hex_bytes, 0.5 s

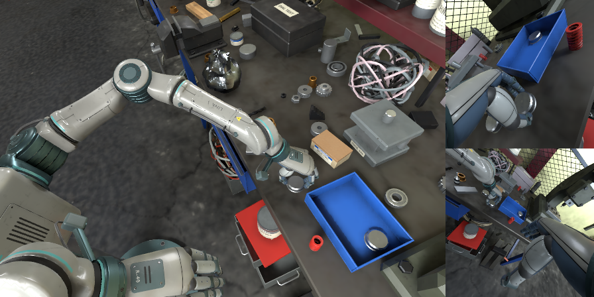R -130 441 64, 0 100 0, 97 0 25, 93, tips 15 -10 122, 21 103 119, 4 105 123, -13 105 119, -28 101 98. L 124 668 334, 0 100 -1, -99 0 15, 44, tips 15 -14 122, 24 -74 123, 6 -73 123, -9 -30 72, -17 -30 64. Camera 683, -12 81 57, 99 14 0

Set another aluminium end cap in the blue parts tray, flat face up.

80080080080080080000080080080080080080080080080080080080080080080087875A5128C380F81AAFB8008008008008008008008008008028097E38067F27E2
